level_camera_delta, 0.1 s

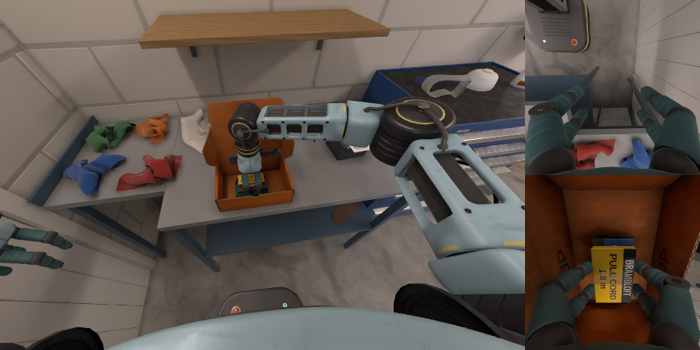R -37 461 338, 0 100 0, 16 0 -99, 49, tips 19 -31 131, 19 34 131, -19 34 131, -19 -31 131. L -456 379 85, 0 100 0, -99 0 -13, 74, tips 19 45 131, 19 -45 131, -19 -44 131, -19 45 131. Base. Head -6 52. Camera 515, 0 79 61, 100 0 0

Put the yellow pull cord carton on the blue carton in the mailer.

R500500500500500500505t500496500i500503500m500503500r500496500 L500500500500500500499i500500500m500500500 B500500500 E500500
